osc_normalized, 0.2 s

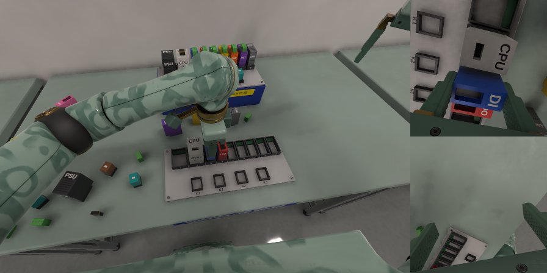R 452 -469 251, 0 0 -100, -70 -71 0, 110. L 401 -51 82, 0 0 -100, 100 4 0, 56. Base. Head -7 55. Camera 155 -9 469, 57 -7 -82, -12 -99 0

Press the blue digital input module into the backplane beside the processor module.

[0.000, 0.000, 0.000, 0.000, 0.000, 0.000, -1.00, 0.005, 0.003, -0.038, 0.000, 0.000, 0.000, 0.18, 0.000, 0.000, 0.000, 0.000, 0.000]
